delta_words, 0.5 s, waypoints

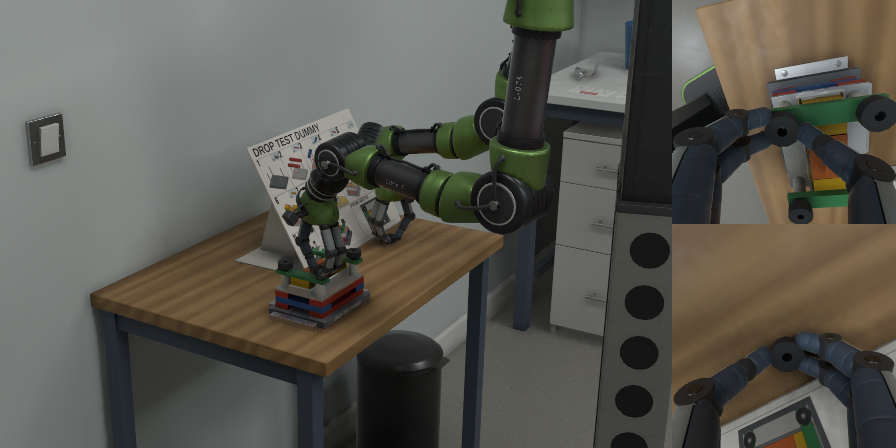R 127 830 2246, -3 100 -2, -85 -3 -53, 19, tips 0 -18 144, 12 19 146, -12 18 146. L -32 733 1814, 3 100 -4, -67 5 74, 20, tips 0 19 144, 12 -19 146, -12 -17 145. Base. Camera 848, 0 34 94, 100 0 0

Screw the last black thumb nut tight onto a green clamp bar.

R away 2 close 15t500512496i500489496m500488496 L right 1 down 1 near 1 tipaway 0 close 15t500486495i500513495m500510497 B500500500
